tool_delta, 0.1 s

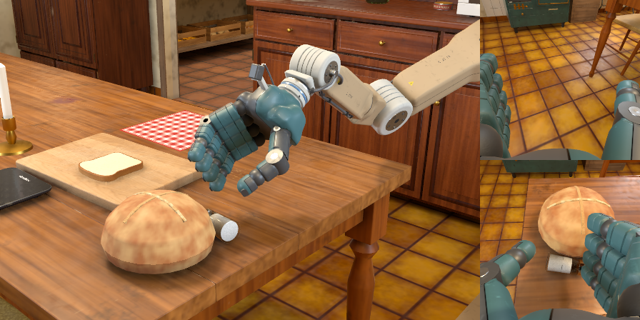R -20 402 943, -60 56 -58, -70 -1 71, 69, tips 0 -49 180, 43 46 183, 14 46 183, -14 46 183, -43 46 183. L 640 620 703, -88 29 -37, -40 -7 91, 156, tips 0 97 180, 43 -93 183, 14 -93 183, -14 -93 183, -43 -93 183. Camera 1280, 0 37 93, 100 0 0

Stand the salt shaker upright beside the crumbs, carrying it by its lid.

R505496509500503501501t500499500i500500500m500500500r500500500l500500500 L500500500500500500500
